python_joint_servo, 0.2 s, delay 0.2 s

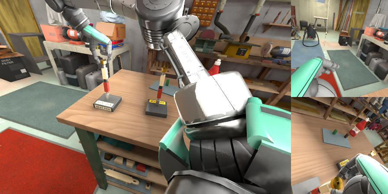R joints 138 24 -138 55 106 -115 124, 555 -352 1165, -1 0 -100, -43 -91 0, 13, tips 16 27 124, 15 66 126, 7 44 67, -10 42 59, -21 41 53. L joints 86 47 -42 134 55 -91 109, 448 54 1235, 38 -65 -66, -91 -38 -15, 96, tips 15 12 123, 21 -106 124, 4 -106 125, -13 -107 122, -28 -104 102. Torso joints 249. Base. Head -52 30. Camera 109 -71 1320, 47 -68 -56, -78 -62 9
right.servo_j([2.405, 0.418, -2.406, 0.967, 1.842, -2.004, 2.162])
right.gripper.move(0.013)
right.move_thumb(0.016, 0.027, 0.124)
right.move_index(0.015, 0.066, 0.126)
right.move_middle(0.007, 0.044, 0.067)
right.move_ring(-0.010, 0.042, 0.059)
right.move_little(-0.021, 0.041, 0.053)
left.servo_j([1.505, 0.818, -0.740, 2.347, 0.968, -1.585, 1.894])
left.gripper.move(0.096)
left.move_thumb(0.015, 0.012, 0.123)
left.move_index(0.021, -0.106, 0.124)
left.move_middle(0.004, -0.106, 0.125)
left.move_ring(-0.013, -0.107, 0.122)
left.move_little(-0.028, -0.104, 0.102)
torso.move(0.249)
base.move(0.000, 0.000, 0.000)
head.move(-0.908, 0.522)

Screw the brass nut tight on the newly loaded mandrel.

right.servo_j([2.510, 0.540, -2.377, 1.224, 1.718, -1.853, 1.968])
right.gripper.move(0.018)
right.move_thumb(0.016, 0.023, 0.124)
right.move_index(0.015, 0.069, 0.126)
right.move_ring(-0.011, 0.042, 0.059)
left.servo_j([1.506, 0.817, -0.741, 2.348, 0.968, -1.587, 1.896])
head.move(-0.907, 0.522)
